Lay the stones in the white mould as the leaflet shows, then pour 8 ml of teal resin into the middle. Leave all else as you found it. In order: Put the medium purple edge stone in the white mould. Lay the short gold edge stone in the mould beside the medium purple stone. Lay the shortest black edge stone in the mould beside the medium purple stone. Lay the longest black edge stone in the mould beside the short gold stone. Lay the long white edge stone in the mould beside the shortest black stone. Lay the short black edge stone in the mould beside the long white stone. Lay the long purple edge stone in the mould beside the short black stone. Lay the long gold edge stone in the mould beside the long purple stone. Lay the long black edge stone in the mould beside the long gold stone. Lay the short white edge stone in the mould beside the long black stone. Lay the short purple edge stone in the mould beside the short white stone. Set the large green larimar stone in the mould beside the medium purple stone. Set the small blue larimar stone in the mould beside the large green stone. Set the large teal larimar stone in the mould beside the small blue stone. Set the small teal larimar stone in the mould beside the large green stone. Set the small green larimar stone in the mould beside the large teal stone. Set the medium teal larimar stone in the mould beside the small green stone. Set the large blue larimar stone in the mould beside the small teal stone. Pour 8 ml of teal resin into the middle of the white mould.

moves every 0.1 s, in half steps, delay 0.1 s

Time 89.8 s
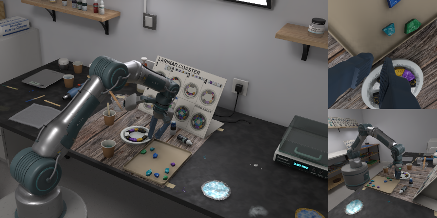C529 R500748627476597496405476483017e458643567

R552498402496476504500
R552502400496476504500
R550504402496476504500
R544506413496478504500
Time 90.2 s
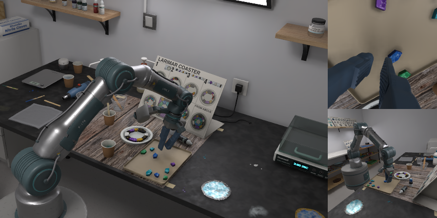C529 R512748606474596491410472466017e465640558

R537508427496482504500
R528506444498486502500
R519504461498490500500
R510504475
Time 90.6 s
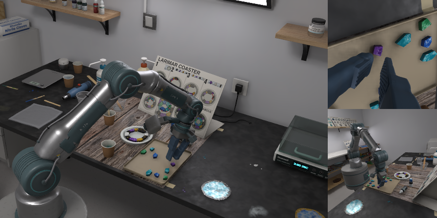C529 R520750591473595486416469455017e470641553

R507504486498498500500
R501500492
hold
hold
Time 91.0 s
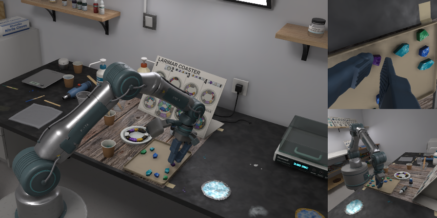C529 R521751589472595485417469454017e471642552

hold
R498508498
R496516498500500498500
R496518498
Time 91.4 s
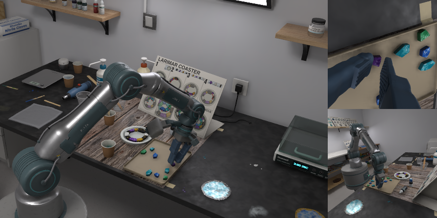C529 R521753588473595485417469454017e472642552

R496512500
R498508498
R498502498
R498500498
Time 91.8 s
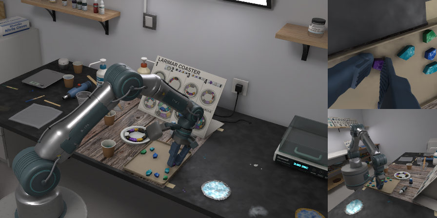C529 R521755589473595485417469454016e472643553

R498500498500502500495
hold
R498500498500500500500
R498500498500500500505
R498496498
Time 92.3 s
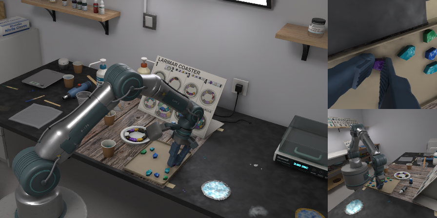C529 R521756589473595485416469455014e472643552

R498484498
R496470498
R494472506500512500500
R491484517500526500500
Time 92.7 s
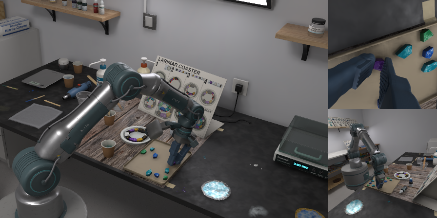C529 R521753589473595485416469455014e471642552

R486490527500542500500
R480490535500556500500
R479490543502570500500
R477492550502578500500
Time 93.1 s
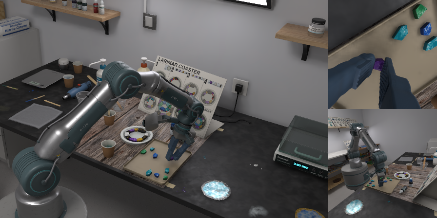C529 R518750594470595493407469482014e470641552

R476492554502582498500
R474492554502582498500
R476494554502582498500
R476494554502584500500
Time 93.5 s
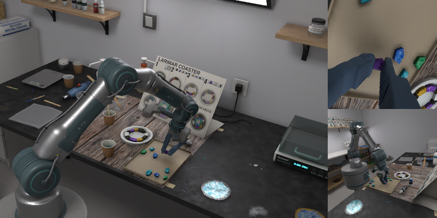C529 R513749606472595511413470539014e467637551

R476496554502584500500
R475496552502582498500
R475496552502582496500
R475496552500582498500
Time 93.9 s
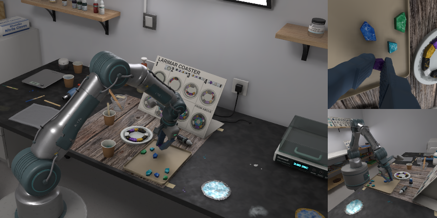C529 R509749618484595526453470583014e460632552

R475498552500582498500
R475500552500582498500
R475500550500578496500
R477500548500574498500
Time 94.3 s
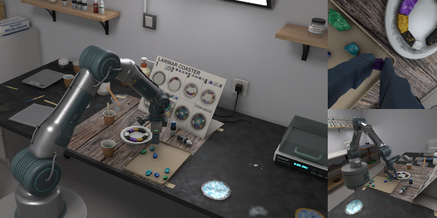C529 R504750629502595530511470595014e451628555

R479500545500572498500
R479502543500570498500
R479502543500568498500
R481502539500564498500
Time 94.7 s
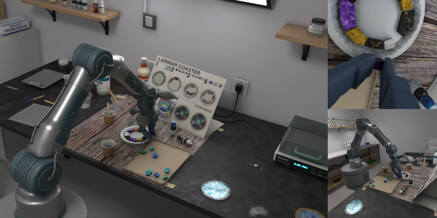C529 R499750640518595524558470576014e445630563

R484502535500556498500
R488502525500542498500
R491504517500530498500
R495502508500518500500
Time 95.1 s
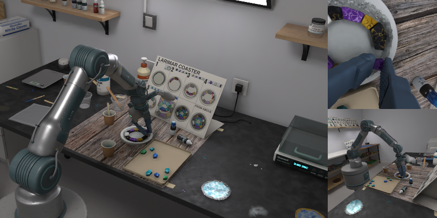C529 R496751648526595515584470546014e441634570

R494500506500510500500
hold
hold
hold
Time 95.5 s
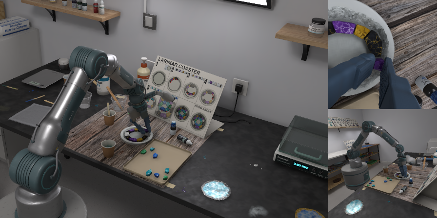C529 R495752649528595512587470538014e441636572

hold
R500498498495500512500
R500498498490502525500
R500500498493502520500
R498502498
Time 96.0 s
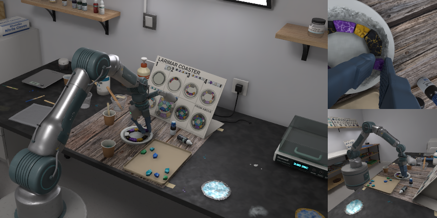C529 R495752649519598508590479538014e443638574

R498502496
R498502498
R498502500
R498500500500500500514
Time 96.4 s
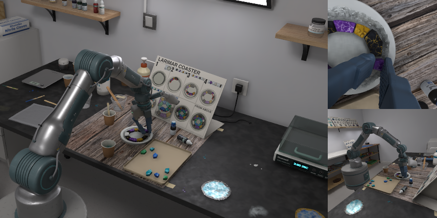C529 R495753649516598507591482538014e444640574

R498498498500500500504
R498496498
R498484498
R498474498500498500500
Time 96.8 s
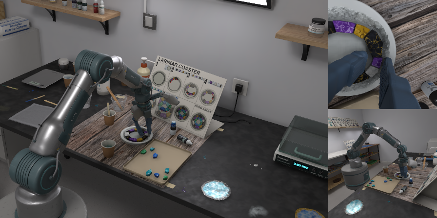C529 R495754649516598507591483538019e445640574

R498476494500486500500
R497486490498472500500
R495490486498456500500
R495492482498442500500
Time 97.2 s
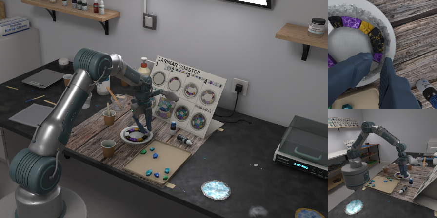C529 R495750648515599508586483548018e444637572

R492492476496428500504
R492490474496418500500
R492492472496414500500
R492494472496414500497
